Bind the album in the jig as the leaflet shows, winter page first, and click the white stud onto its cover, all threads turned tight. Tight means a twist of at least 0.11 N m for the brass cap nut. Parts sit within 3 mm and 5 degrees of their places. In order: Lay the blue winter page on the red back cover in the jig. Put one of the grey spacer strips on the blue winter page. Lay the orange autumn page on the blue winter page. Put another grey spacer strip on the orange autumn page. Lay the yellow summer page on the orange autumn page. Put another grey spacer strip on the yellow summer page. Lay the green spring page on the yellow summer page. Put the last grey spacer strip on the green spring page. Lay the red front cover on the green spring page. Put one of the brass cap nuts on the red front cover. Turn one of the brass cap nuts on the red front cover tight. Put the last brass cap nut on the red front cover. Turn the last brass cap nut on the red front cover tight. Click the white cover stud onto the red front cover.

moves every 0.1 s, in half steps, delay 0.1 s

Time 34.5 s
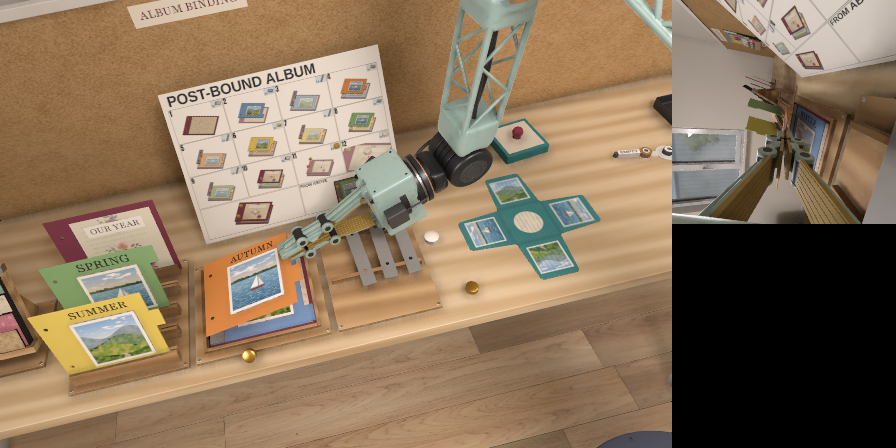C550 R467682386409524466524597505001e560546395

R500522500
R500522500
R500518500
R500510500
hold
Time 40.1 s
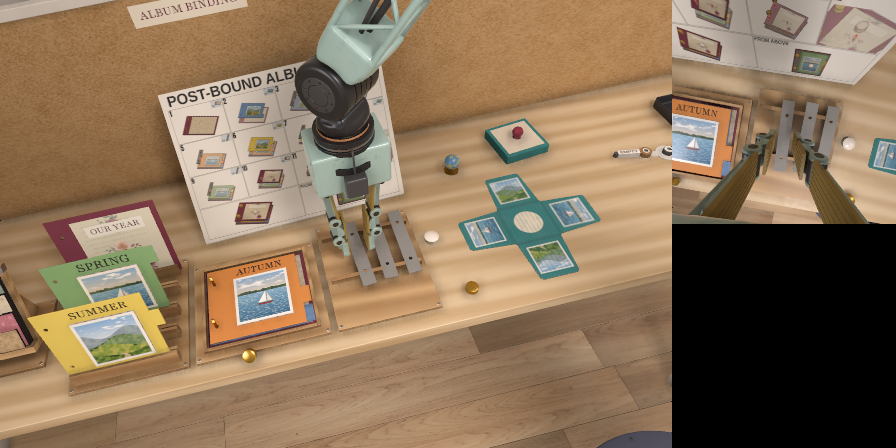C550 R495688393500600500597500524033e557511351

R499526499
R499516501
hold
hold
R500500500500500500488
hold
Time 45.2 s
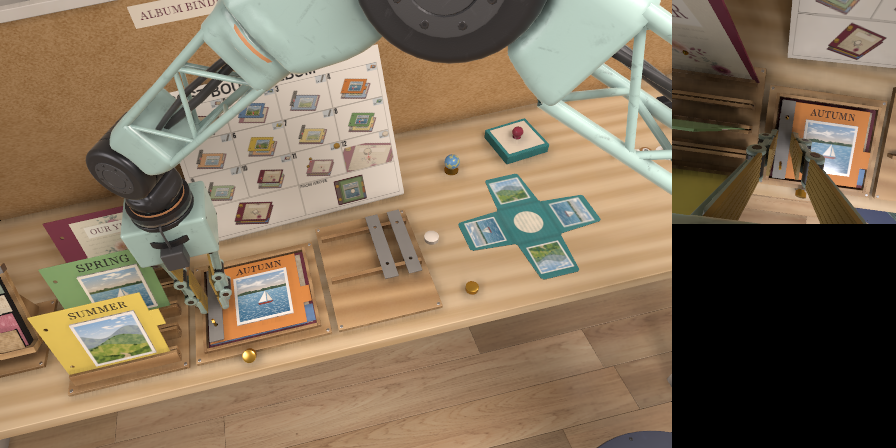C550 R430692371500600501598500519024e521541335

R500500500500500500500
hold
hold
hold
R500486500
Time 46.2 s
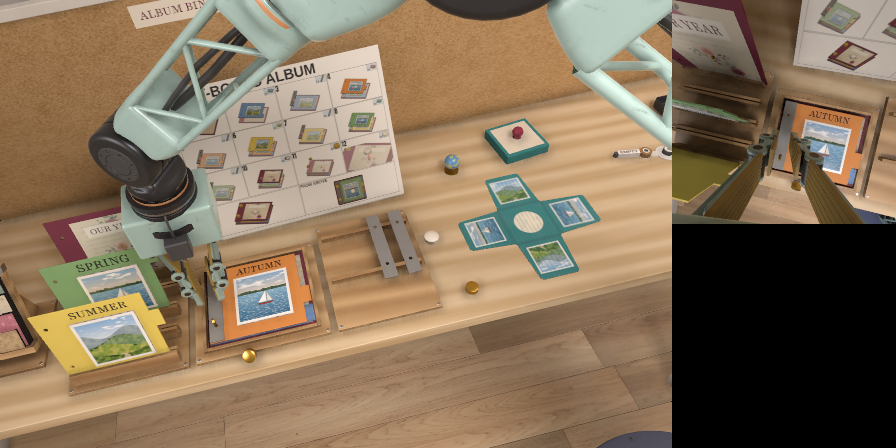C550 R430683370491600504595507529022e526533333

R511468485526452538500
R507474483529450539500
R504478483533452537500
R503478489536454535500
R499480484538456533500
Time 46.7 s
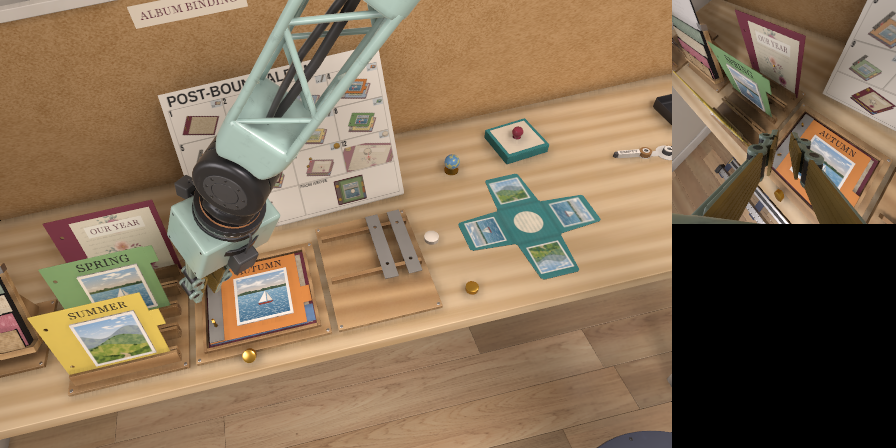C550 R432675366454587517568522570022e542512326

R498482483538458533500
R497486484533462535500
R494488484525462537500
R491490484516462542500
R488492481505460544500
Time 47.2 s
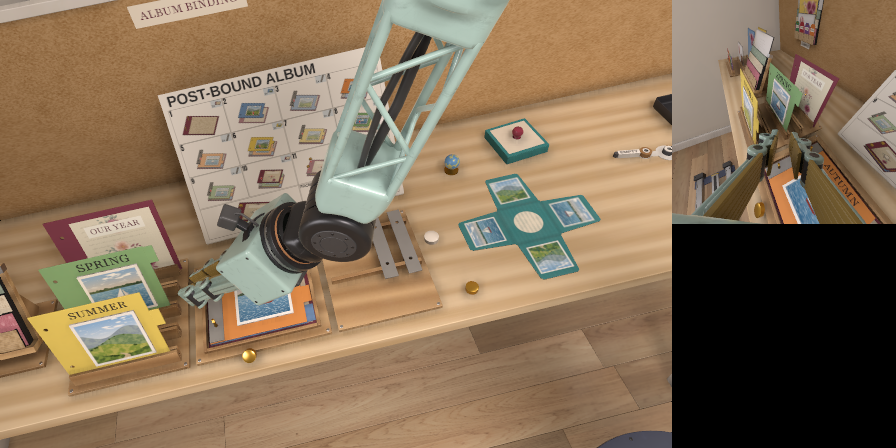C550 R432671362424562518531512594022e544511327

R488496481497460545500
R487498482490458546500
R486498481484458549500
R489502488483464542500
R493504493487474530500
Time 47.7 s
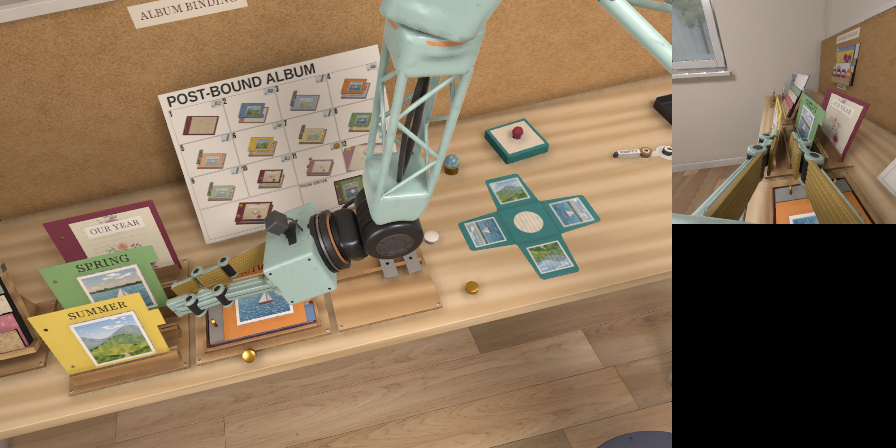C550 R429669356405529488493519598022e537528349

R497502497492484518500
R496504501495492510500
R497502503
hold
hold
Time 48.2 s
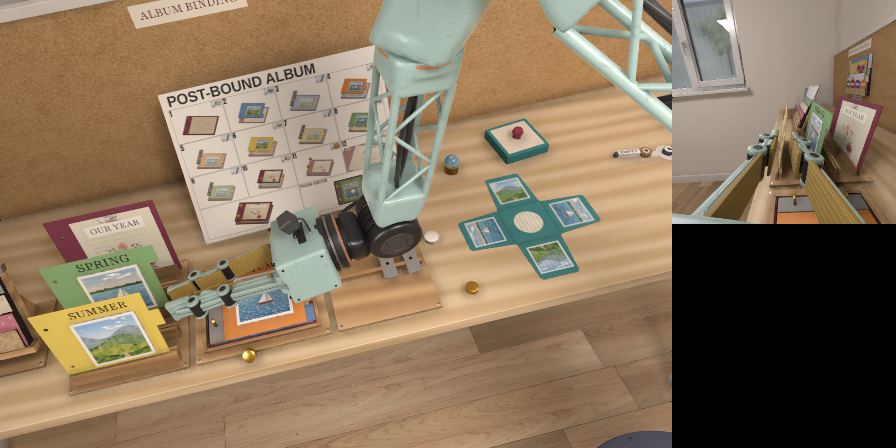C550 R428670356404517478482522596022e533540359

hold
hold
R500500503
hold
hold
hold
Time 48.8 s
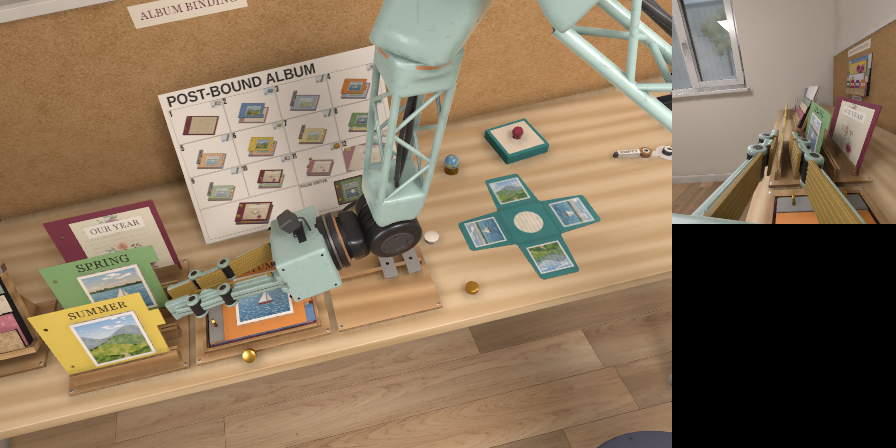C550 R428670356404517477481522596022e533541360

R492502497
R481504493
R467506490
R458508489
R455508486
R460508488
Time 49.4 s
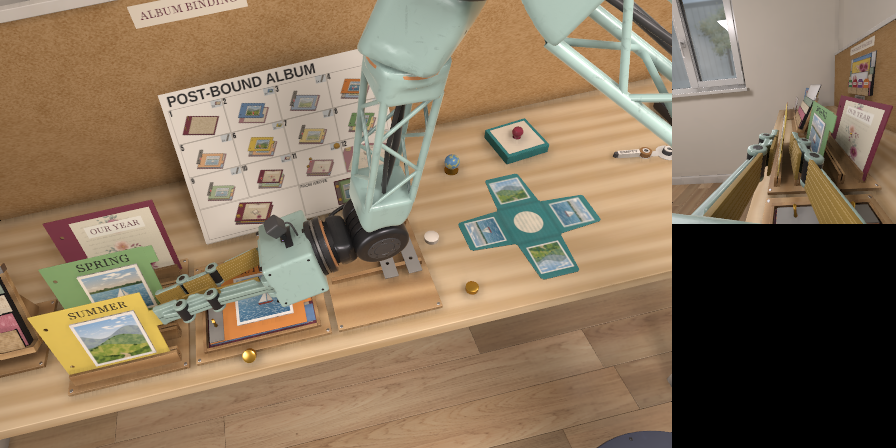C550 R422671354404517477481522596023e530543358

R472504493
R483504496
hold
hold
hold
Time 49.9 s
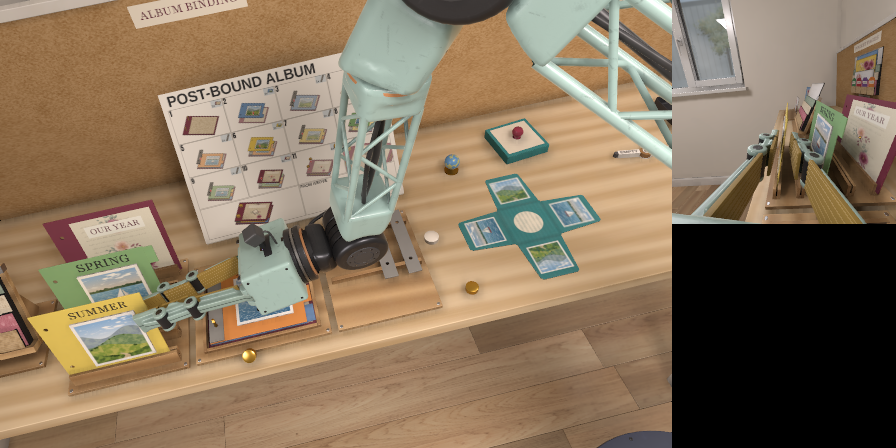C550 R415672353404517477481522596022e527545355

R500500500500500500478
hold
hold
hold
hold
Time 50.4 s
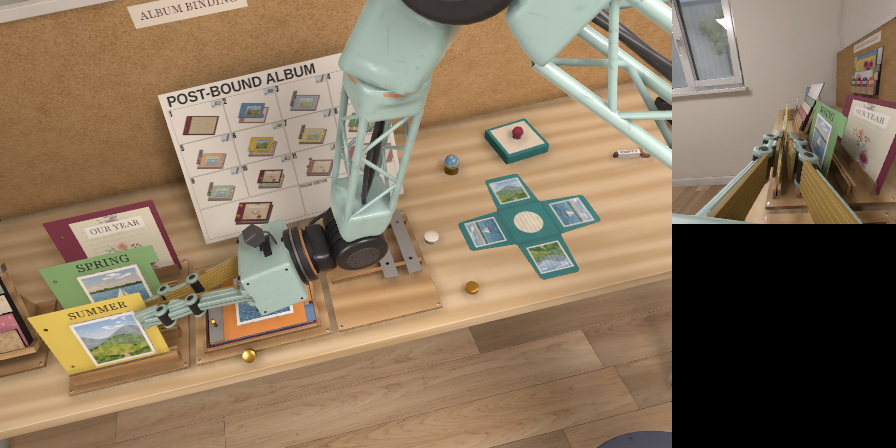C550 R415672353404517477481522596003e527545355

hold
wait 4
R501498499
hold
hold
R499500499500500500500
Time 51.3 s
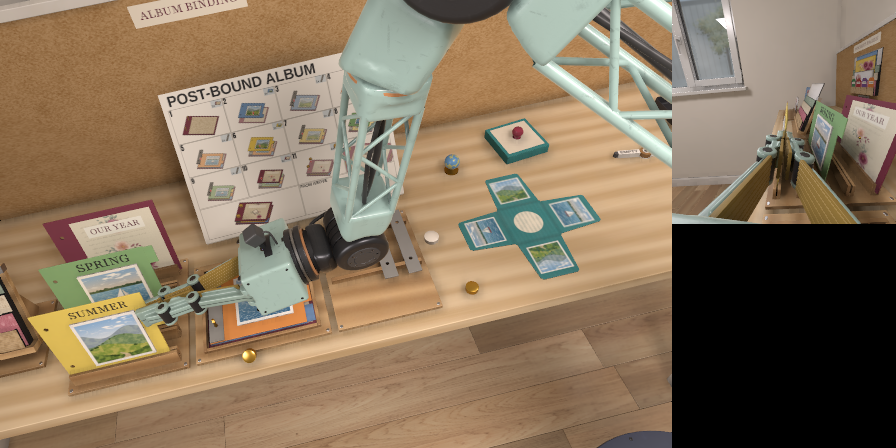C550 R415672353404517478482522596001e527545355

hold
R500498500
R500490503
R501480504
R511466509
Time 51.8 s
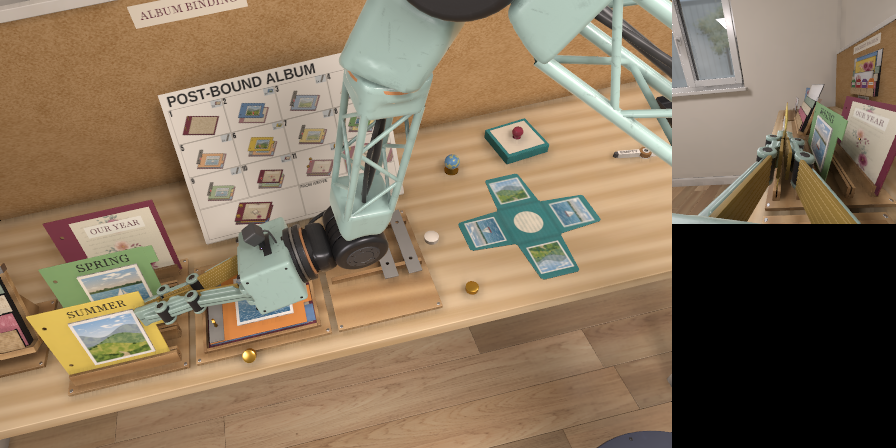C550 R415671353404517478481522596001e527544354

R525454516
R551456521
R577468523
R598482526
R609494523
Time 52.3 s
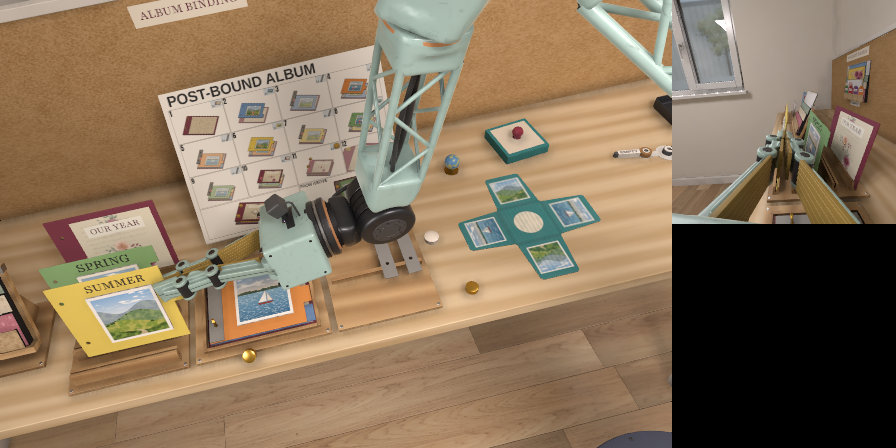C550 R428661357404518479483522596001e536534356

R616500525
R616502525
R605502527492498500500
R588504529480498496500
R560508532464498489500
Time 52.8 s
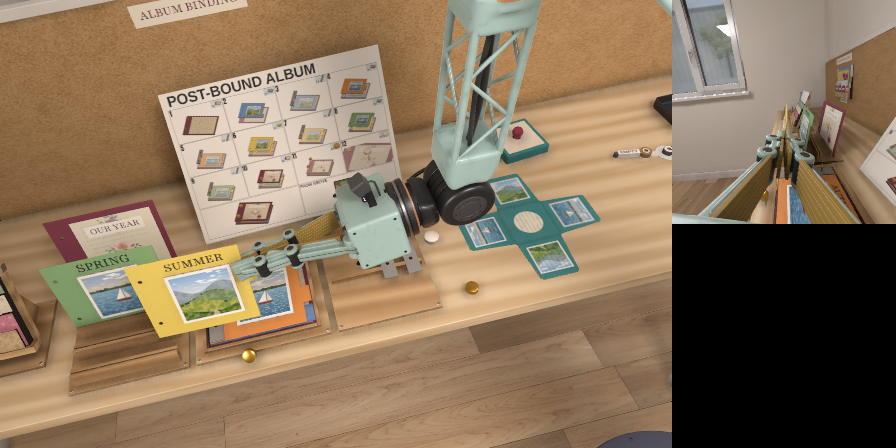C550 R457661364404517479484525595001e550529369

R535512536451500484500
R515518538442502480500
R509524537438506478500
R508530539436508476500
R508532539436508476500
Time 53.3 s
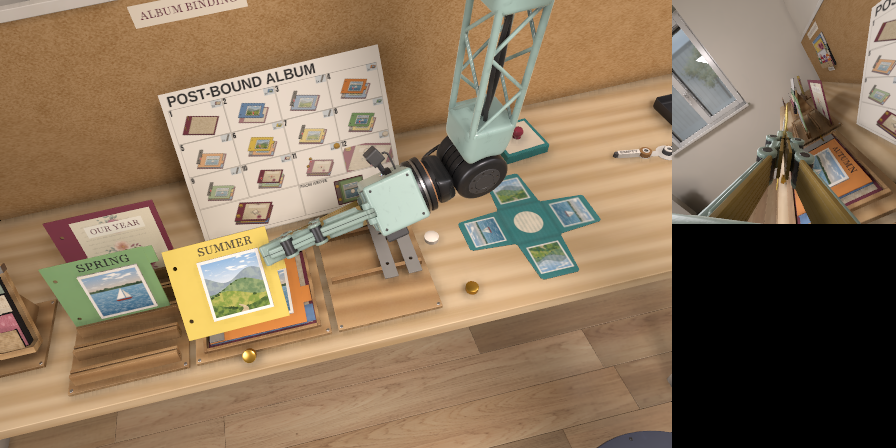C550 R464665373406520472493569572001e558531380

R508536539438508475500
R508540539439510474500
R506544537441510472500
R505542533445510474500
R504536526459508481500
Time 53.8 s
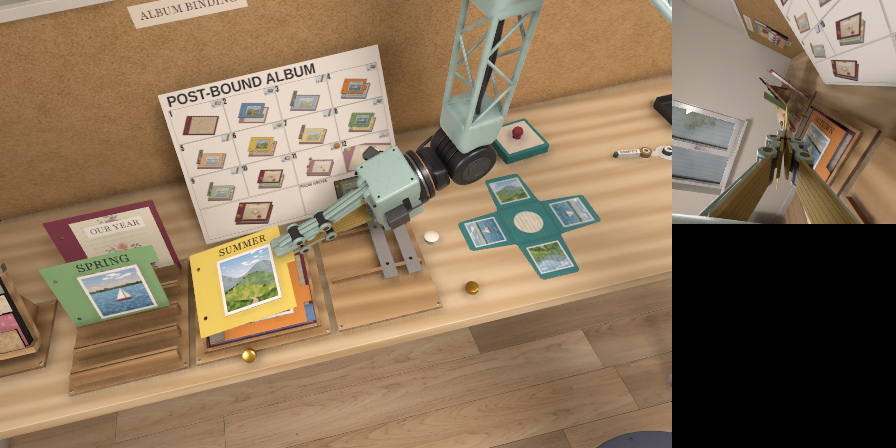C550 R466675383409523466516596523001e560540390

R503524516474506489500
R502512509486504494500
hold
hold
hold
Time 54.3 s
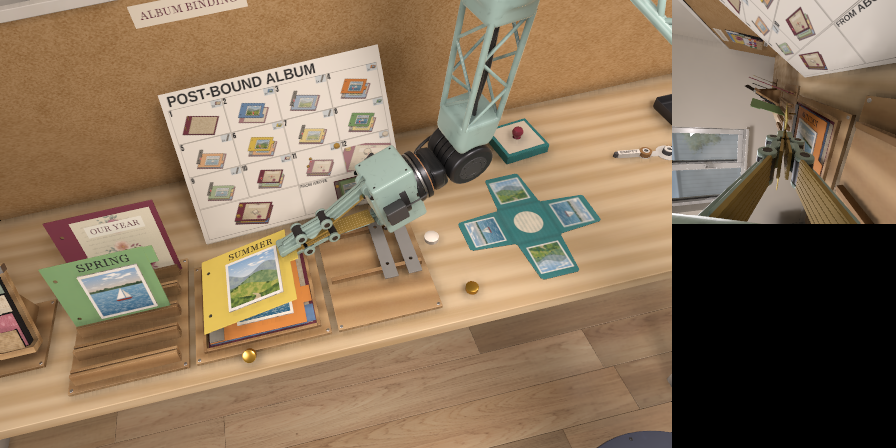C550 R467680386409524465524597504001e560545395

R500504500
R501508499
R501514499
R500516500
R500520500
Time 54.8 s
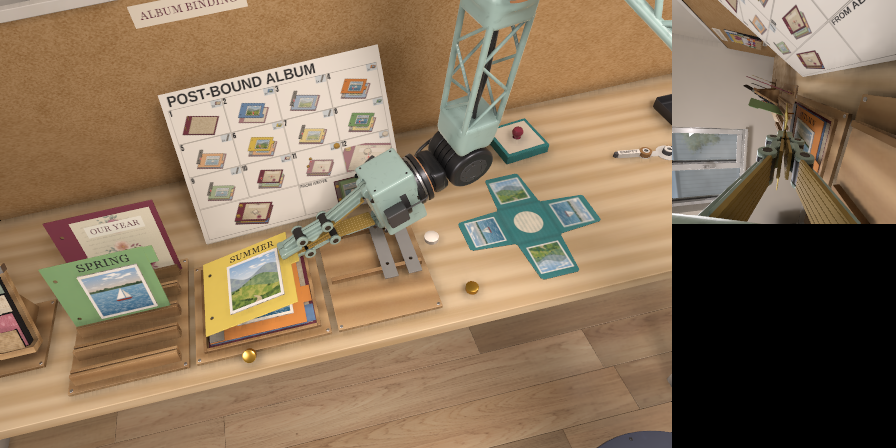C550 R467682386409524465524597505001e560546395

R500522500
R500520500
R499514501
hold
R500500500
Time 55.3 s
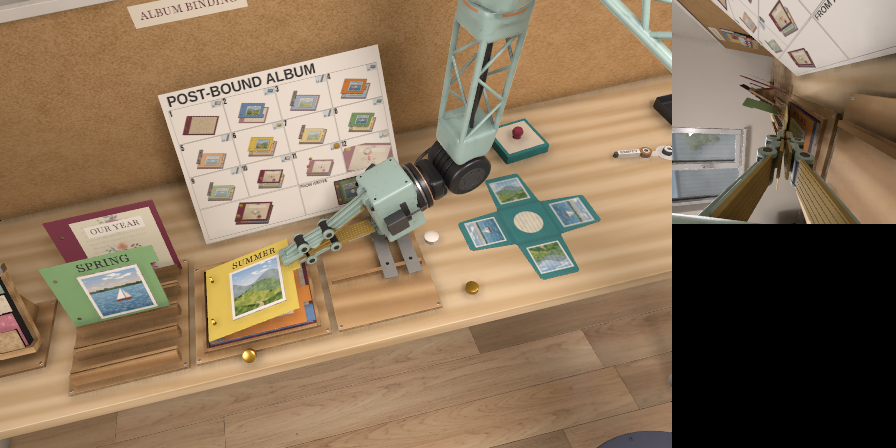C550 R467686386409524465523597505001e558551397

hold
hold
R500500500500500500510
R500500500500500500509
hold
hold
